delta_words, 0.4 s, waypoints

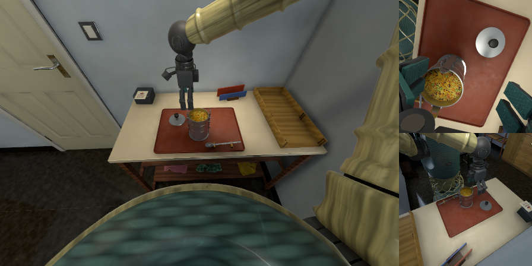R -52 368 481, 0 100 0, -3 0 100, 111. Base. Camera 560, 0 78 63, 100 0 0

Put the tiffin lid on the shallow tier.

R left 66 down 47 away 51 cw 1 close 40 B500500500
